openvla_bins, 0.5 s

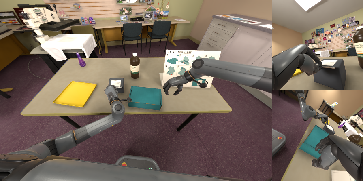R 232 17 599, -1 70 72, -98 -16 14, 32, tips 17 23 123, 26 71 125, 6 71 125, -15 72 121. L -166 -19 684, -7 -25 97, 61 76 24, 0, tips 17 -38 123, 24 -50 125, 6 -44 67, -13 -40 59. Base. Head 6 49. Camera 1309, 0 -66 -75

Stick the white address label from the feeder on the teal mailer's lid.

128 128 128 128 128 128 85 128 128 128 128 128 128 128 128 128 128 128 128 128 101 101 128 128 128 0 127 132 130 128 123 131 128 127 126 128 127 127 128 128 128 128 128
